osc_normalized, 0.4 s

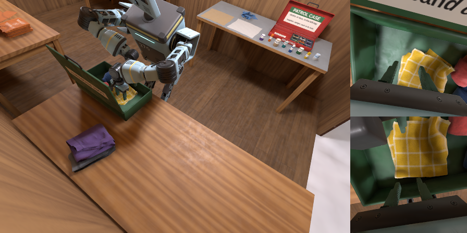R 354 41 95, 9 0 -100, 0 -100 0, 42. L 483 58 78, 5 1 -100, -3 -100 -1, 54. Base. Camera 959 709 941, -53 -25 -81, -56 82 11

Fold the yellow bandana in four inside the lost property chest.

[0.000, 0.160, -0.084, 0.000, 0.000, 0.000, 0.24, -0.005, 0.017, -0.080, 0.012, -0.004, -0.014, 0.02, 0.000, 0.000, 0.000]
